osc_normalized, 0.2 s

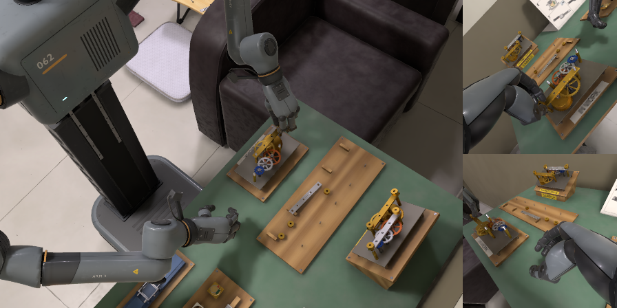R 439 20 64, -39 55 -74, 90 41 -16, 30, tips 17 23 123, 26 70 125, 6 70 125, -15 71 121. L 404 303 90, 4 -1 -100, -96 28 -4, 6, tips 18 -37 122, 25 -58 123, 6 -59 123, -14 -43 57. Base. Camera 793 -231 1158, -35 32 -88, 75 66 -7

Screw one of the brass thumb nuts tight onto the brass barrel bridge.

[0.000, 0.000, 0.000, 0.000, 0.000, 0.000, 0.37, 0.000, 0.000, 0.000, 0.000, 0.000, 0.000, 0.000, 0.000, 0.000, 0.000, 0.000, 0.000, 0.000, -0.005, 0.001, -0.001, 0.001, 0.200, 1.00, -0.013, 0.144, 0.072, 0.006, -0.065, 0.027, 0.000, -0.070, 0.035, 0.000, 0.000, 0.000, 0.000, 0.000, -0.001]
